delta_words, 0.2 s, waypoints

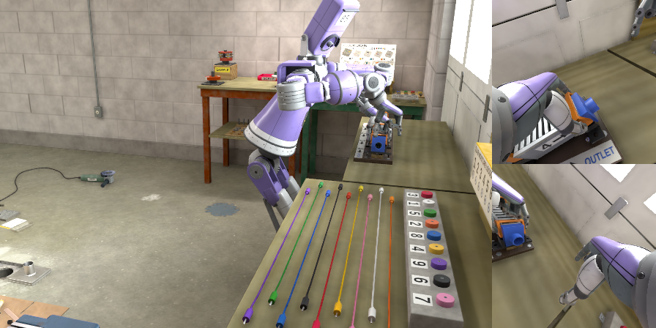R 528 438 1725, 0 100 0, 98 0 21, 54, tips 15 -1 124, 15 95 125, 6 43 74, -10 40 66. L 559 520 1945, -9 95 -30, -95 1 31, 40, tips 18 -10 124, 15 -85 125, 6 -45 63, -10 -43 56. Base. Camera 1499, 0 31 95, 100 0 0

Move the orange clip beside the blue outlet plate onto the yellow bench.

R right 0 close 1t500499500i500500500m500500500r500500500 L up 8 away 1 tipaway 0 close 15t501464493i503535493m500500500r500500500 B500500500
